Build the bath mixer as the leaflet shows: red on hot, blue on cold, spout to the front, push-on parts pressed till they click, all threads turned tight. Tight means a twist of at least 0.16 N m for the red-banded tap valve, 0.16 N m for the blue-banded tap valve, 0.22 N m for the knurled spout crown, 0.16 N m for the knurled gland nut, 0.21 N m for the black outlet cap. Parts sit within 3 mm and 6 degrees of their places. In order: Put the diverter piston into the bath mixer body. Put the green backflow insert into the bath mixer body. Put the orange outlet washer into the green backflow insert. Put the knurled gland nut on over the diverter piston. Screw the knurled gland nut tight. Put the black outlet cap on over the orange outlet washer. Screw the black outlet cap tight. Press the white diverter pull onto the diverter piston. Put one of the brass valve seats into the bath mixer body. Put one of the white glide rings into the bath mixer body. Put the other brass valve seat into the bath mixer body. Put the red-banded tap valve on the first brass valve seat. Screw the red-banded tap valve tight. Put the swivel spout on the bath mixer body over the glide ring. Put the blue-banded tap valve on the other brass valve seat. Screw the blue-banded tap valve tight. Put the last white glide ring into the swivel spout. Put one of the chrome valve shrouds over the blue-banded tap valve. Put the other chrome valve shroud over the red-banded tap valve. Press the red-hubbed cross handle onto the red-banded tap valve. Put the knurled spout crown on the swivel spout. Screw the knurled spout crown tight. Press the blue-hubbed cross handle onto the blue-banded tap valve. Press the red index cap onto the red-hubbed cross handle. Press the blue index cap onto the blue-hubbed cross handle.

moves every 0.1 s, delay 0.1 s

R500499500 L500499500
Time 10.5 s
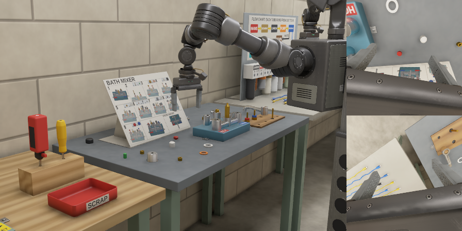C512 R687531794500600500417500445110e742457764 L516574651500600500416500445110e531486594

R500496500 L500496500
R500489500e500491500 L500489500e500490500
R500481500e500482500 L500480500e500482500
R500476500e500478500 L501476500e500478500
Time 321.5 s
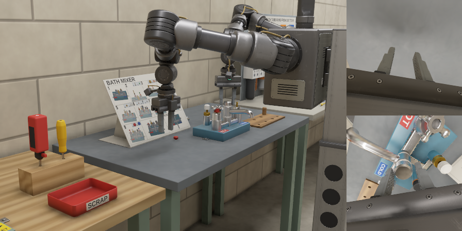C512 R564577690500600500401500489045e586479740 L495589618500600501572500569039e493493562

hold
hold
hold
R499499500500514501500
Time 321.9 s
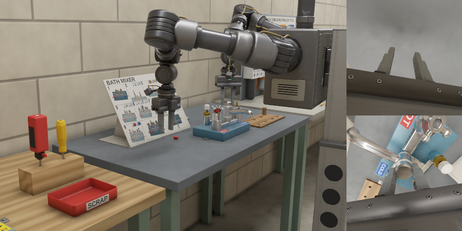C512 R564577690500600500401500489034e586479740 L496589618499600501572500569039e493493562

R499499500500535501500e501500502
R499499500500548500500
R499499500500552501500
R499499500500553501500e500501501
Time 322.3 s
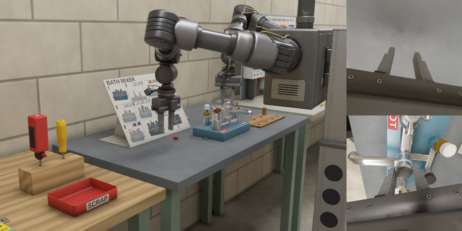C512 R564577690500600500413500549034e586480741 L496589618499600501572500569039e493493562

R498499500500553501500
R498499500500553500500
R498499500500553500500
R498499501500552501500e500501499
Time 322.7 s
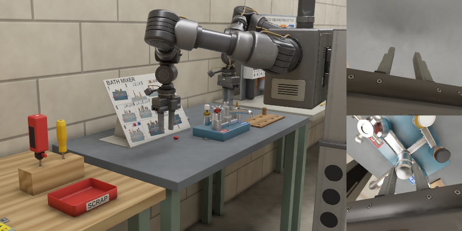C512 R565577690501600500464501593034e586481741 L496588617499600501572500569039e493493562

R498499501500553501500
R498499501500553500500
R498499501500553500500
R498499501500553500500e500500500
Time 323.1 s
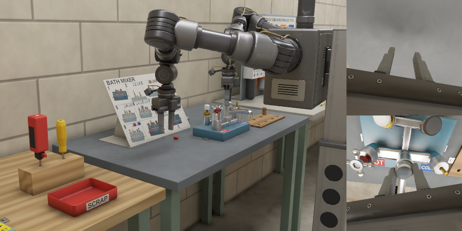C512 R565577690500600499540501592034e586482742 L496589617499600501572500569039e493493562

R498499502501553500500
R498499502501553500500
R498499502501553500500
R498499502501553500500
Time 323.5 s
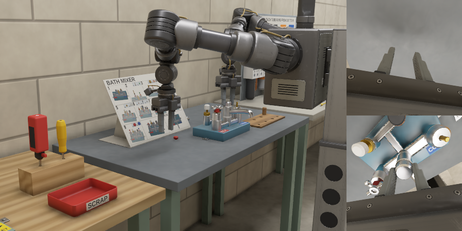C512 R564577690500600499593500536034e586483742 L496589617499600501572500569039e493493562

R499499502501553500500e500499501
R499499502500554500500
R500499500500498500500
hold
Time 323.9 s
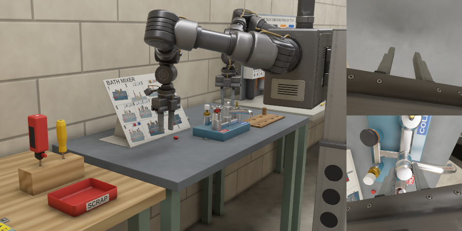C512 R564577690500600500595500469033e586484742 L495589618499600501572500569039e493493562

hold
hold
hold
R500499499500504500500
R500499499500508500500
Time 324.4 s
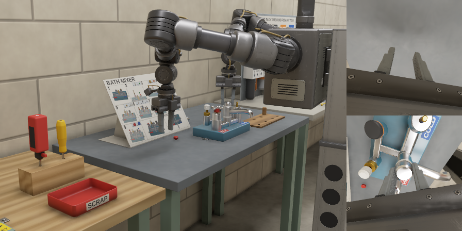C512 R564577690500600500600500490033e586484742 L495589618499600501572500569039e493493562

R500499499500507500500
hold
hold
R499499499500501500515 L502499510
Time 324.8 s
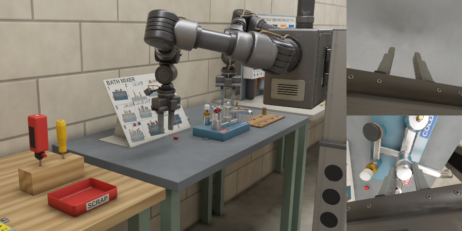C512 R564577690500600500599500484033e586484742 L495589618499600501572500569039e493493562

L504499523
L507500536
R500497501500501500500 L508501545
R501488501500501500500 L509501551
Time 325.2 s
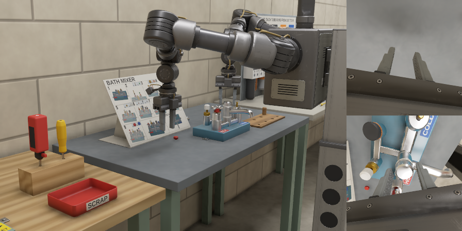C512 R564577690500600500599500483048e585484742 L497589626500600501572500569039e492493571

R499479503500503500508 L510502552e503502552
R490480514500509500500 L510504550e506502551
R479486526500514500500e515486509 L509507550
R473495533499517500500e514489509 L509512549
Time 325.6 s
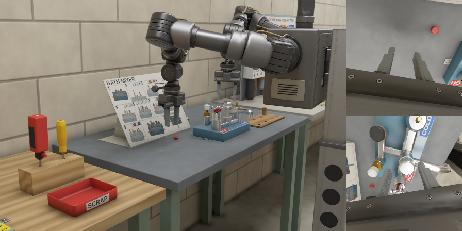C512 R562571693500600500597500476056e589480743 L502590648500600501572500569039e493494594

R471500535498518501500e511499511 L508517543500501500500
R471504535498518501500e508507513 L505519528
R473507534498518501500 L502518512
R473508532498518502500 L500511503
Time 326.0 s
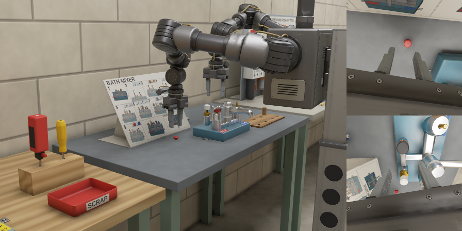C512 R549571710499600497586499449056e594480749 L505599667500600500573500569039e498501613

R472509532499518502500
R472511533499517502500
R473513533499517502500 L500499500
R473515533499518502500
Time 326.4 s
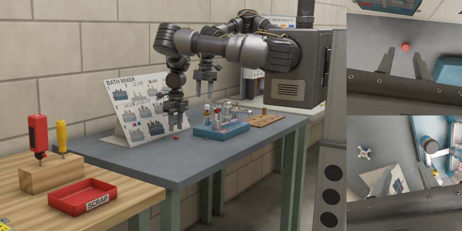C512 R538575722496600495572500430056e594485751 L505601667500600501573500569039e498502613

R473516532499518503500
R473518531499518503500
R475520529499518503500
R477525527500518502500
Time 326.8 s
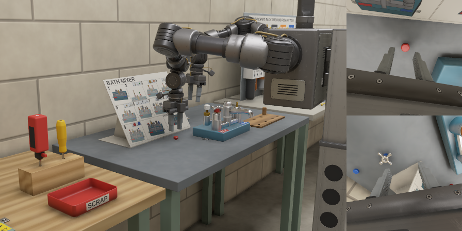C512 R527582737492599495550500414056e591494751 L505601667500600501573500569039e498502613

R480528524500517501500
R486528515500513501500
R493524506500508501500
R498513500
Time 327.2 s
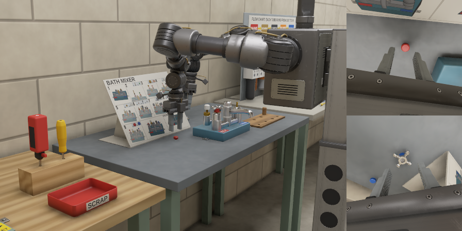C512 R519594748489599496528499404056e585505748 L505601667500600501573500569039e498502613

hold
hold
hold
hold
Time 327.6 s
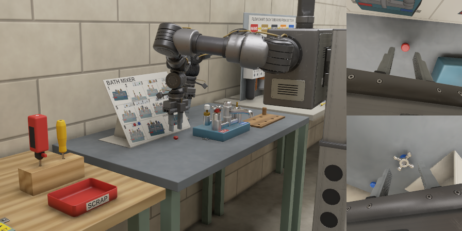C512 R519597748488599497526500403056e585508748 L505601667500600501573500569039e498502613

hold
R499505500
R498511500
R498517499
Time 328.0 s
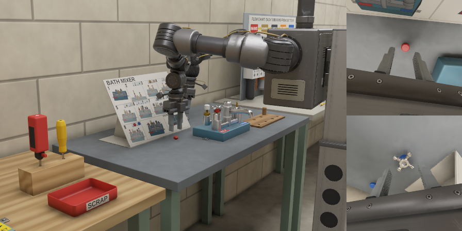C512 R518599748488599496526500403056e585508748 L505601667500600501573500569039e498502613

R499518500
R500518500
R500514500
R500507499
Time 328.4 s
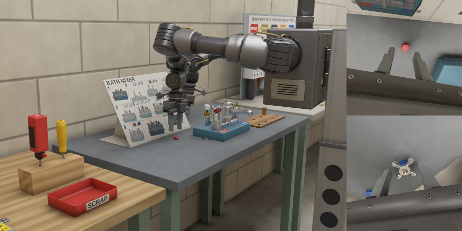C512 R518607748488599496526500403056e583514747 L505601667500600501573500569039e498502613

R500501500
hold
R501499500500500500467
hold
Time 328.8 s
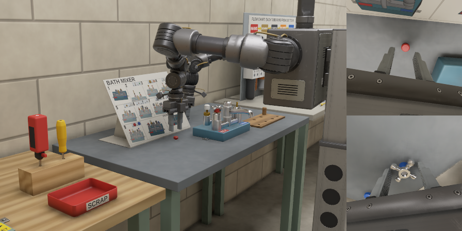C512 R518609747488599497526500403056e583516746 L505601667500600501573500569039e498502613

R500499500
hold
hold
hold
hold
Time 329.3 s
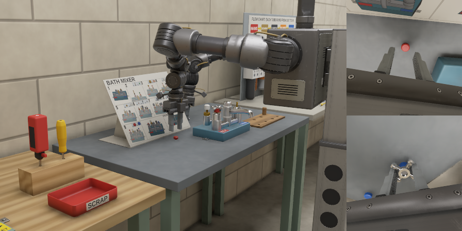C512 R518609747488599497526500403031e583516746 L505601667500600501573500569039e498502613

hold
R502489499500497500490
R504478497500492500500
R511471493500487500500e510472511
R518470488500484500500
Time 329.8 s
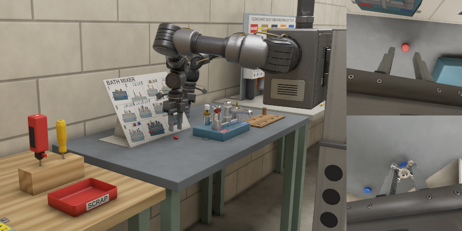C512 R520601746489599496537500407031e585509749 L505601667500600501572500569039e498502613

R522472486500483500500
R524475484500482500500
R526477483500482500500
R527478483499482499500
